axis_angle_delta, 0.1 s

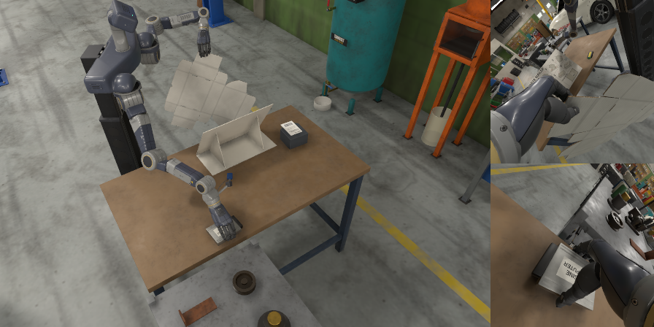R 517 -629 820, 0 1 -100, 60 -80 -1, 96, tips 14 -16 122, 21 99 126, 4 99 125, -12 99 122, -28 94 107. L 337 425 1131, -1 -15 -99, 1 99 -15, 0, tips 15 -39 124, 21 -51 126, 5 -50 124, -13 -47 121, -27 -48 108. Base. Camera 670 -1618 2186, -4 72 -69, 100 2 -4

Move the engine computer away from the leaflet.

right position: -0.1 0.1 -0.1; rotation: -0.83 -0.55 -0.06 0.4; thumb: 0.1 -0.1 0.0; index: 0.0 0.3 0.0; middle: 0.0 0.4 0.0; ring: 0.0 0.4 0.0; little: 0.0 0.4 -0.2
left position: 0.0 0.0 0.0; thumb: 0.2 -3.5 -1.9; index: -0.3 2.4 -1.3; middle: 0.0 0.9 -0.5; ring: 0.1 0.3 -0.2; little: 0.0 0.0 0.0
base: 0.0 0.0 0.0
